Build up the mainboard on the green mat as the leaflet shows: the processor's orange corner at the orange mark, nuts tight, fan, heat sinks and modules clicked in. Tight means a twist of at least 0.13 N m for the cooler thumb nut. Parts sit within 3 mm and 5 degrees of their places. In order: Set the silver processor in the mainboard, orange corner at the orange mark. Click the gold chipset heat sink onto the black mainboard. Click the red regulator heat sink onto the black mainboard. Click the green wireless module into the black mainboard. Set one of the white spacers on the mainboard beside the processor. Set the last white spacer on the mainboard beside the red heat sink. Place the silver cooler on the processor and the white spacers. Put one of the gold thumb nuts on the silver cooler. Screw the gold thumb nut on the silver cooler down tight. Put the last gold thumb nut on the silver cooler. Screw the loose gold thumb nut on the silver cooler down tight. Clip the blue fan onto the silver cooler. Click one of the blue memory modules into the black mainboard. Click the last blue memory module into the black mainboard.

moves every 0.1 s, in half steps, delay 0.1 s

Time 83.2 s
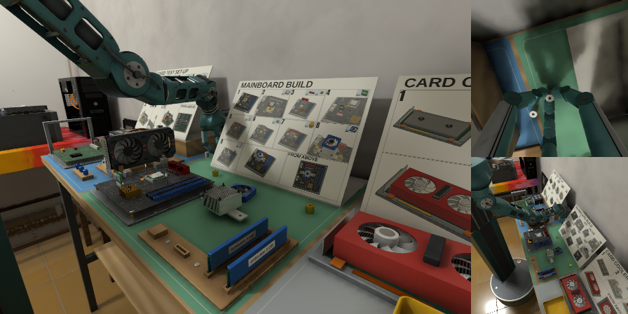C517 R484559463515598509502509400009t500488652i511506652m488507652e441497386

R452442469
R438442451
R432444435
R435454421498500502500
R443466410496496502500
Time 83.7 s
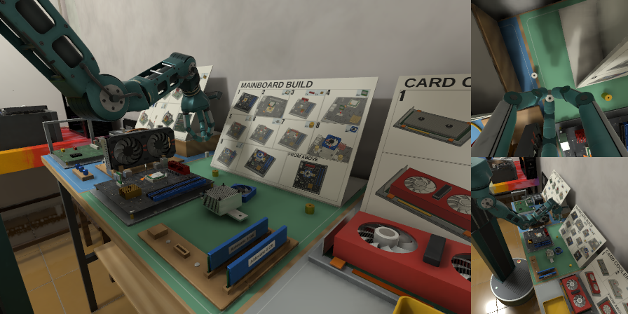C517 R470544452515598510502509400009t500488652i511506652m488507652e431507376

R458484400496490502500
R474498392494486505500
R481508385494484505500
R483510385494484505500
R483512385495484507500
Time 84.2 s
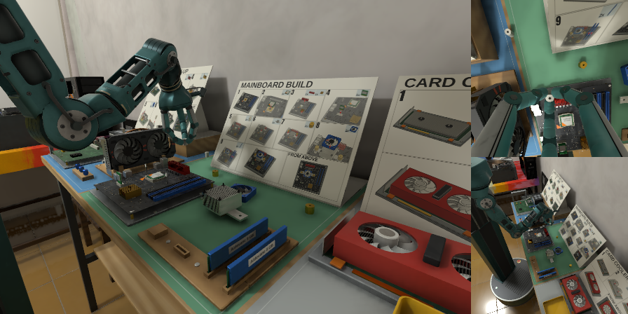C517 R462541427513599509510507401009t500488652i511506652m488507652e423517357

R483514385495484507500
R483516389496484504500
R484518395496484504500
R487524419496488502500
R492530449
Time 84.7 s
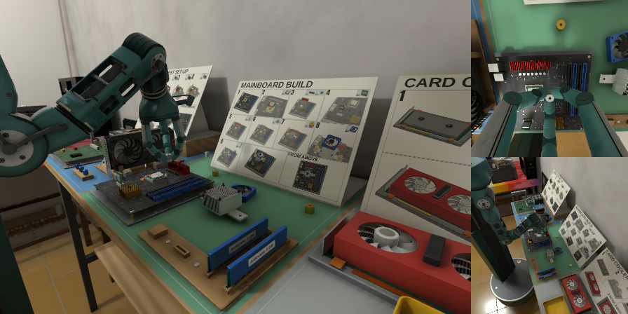C517 R457545396507599508525506403009t500488652i511506652m488507652e414522340

R495522476498498502500
hold
hold
R502500500
hold
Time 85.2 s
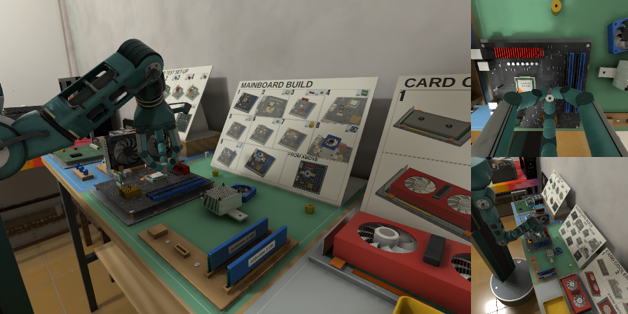C517 R456548391506600507527505404009t500488652i511506652m488507652e409522336

R502502500498500500500
R502506502m509495495
R502504502498500500500
R502502500
R500504500
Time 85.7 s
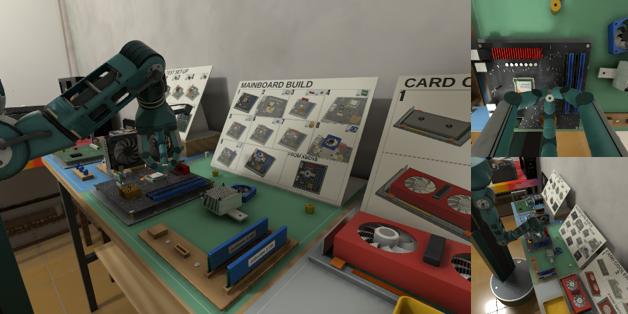C517 R456549391506600506527504404009t500488652i511506652m488507652e410522336

R500510500
R500512500
R500512500
R500510500
R500510500
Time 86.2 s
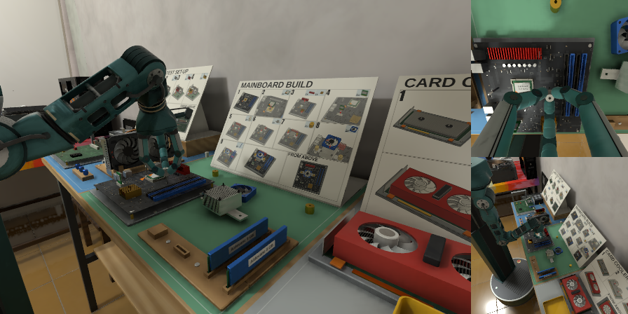C517 R456551391506600506527504404009t500488652i511506652m488507652e409522336

R500510500
R500512500
R500512500
R500512500
R500510500
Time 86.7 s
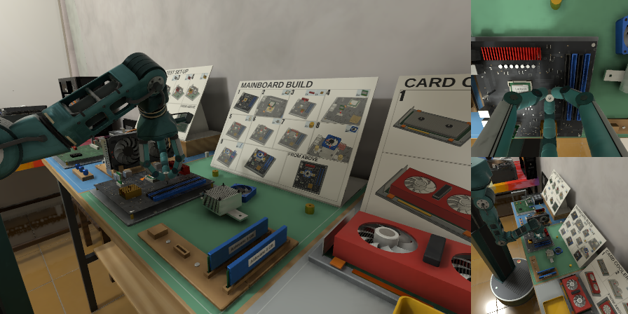C517 R456554391506600506527504404009t500488652i511506652m488507652e408522335

R500510500
R500512500
R500512498
hold
hold
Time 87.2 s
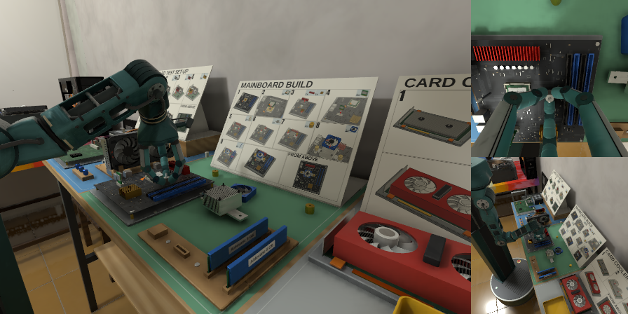C517 R456557391506600506527504404009t500488652i511506652m488507652e407522334

Rt500504498i494497497m506497496
Rt500501499i498499499m502499499
Rt500499500i501500500m499500500
Rt500499500i501501500m499501500
Rt500498500i502501500m498501500
Rt500498500i502501500m498501500
Rt500496500i503502500m497502500
Ri503502500
Rt500497500
Ri502501500
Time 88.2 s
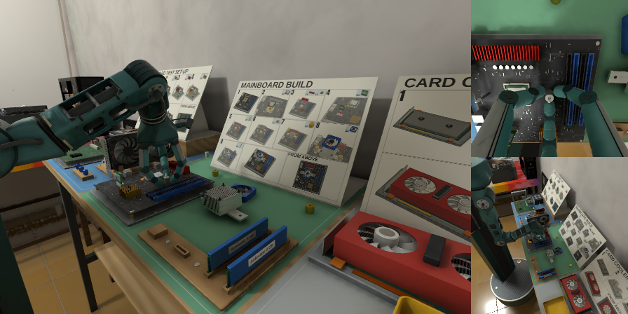C517 R456557391506600506527504404020t500482652i516509652m484509652e407522334

R500496502
R498476500
R498456502
R501450526500506502500
R504454556498514504500
R507460582498520504500
